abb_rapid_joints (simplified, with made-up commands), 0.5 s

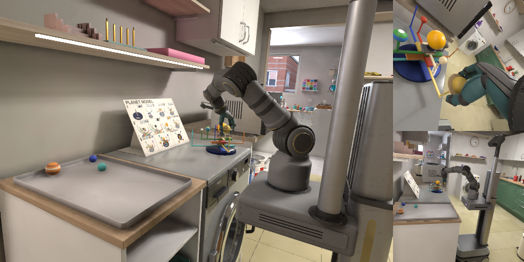R joints -39 46 -82 102 6 60 76, 388 -255 142, -2 -5 -100, -43 -90 6, 37, tips 12 13 104, 18 65 105, 3 60 104. Torso joints 525. Base. Camera -18 820 348, 46 -87 -18, -88 -48 5
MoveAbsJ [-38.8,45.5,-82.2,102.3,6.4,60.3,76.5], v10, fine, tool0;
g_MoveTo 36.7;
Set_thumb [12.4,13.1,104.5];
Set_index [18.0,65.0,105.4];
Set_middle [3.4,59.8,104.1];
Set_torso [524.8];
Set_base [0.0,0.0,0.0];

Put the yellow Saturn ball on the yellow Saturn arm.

MoveAbsJ [-34.8,48.9,-81.3,100.2,7.8,65.5,81.0], v40, fine, tool0;
g_MoveTo 21.7;
Set_thumb [13.1,23.2,103.8];
Set_index [17.4,57.0,103.9];
Set_middle [3.6,58.2,103.5];
Set_base [0.0,0.1,0.0];
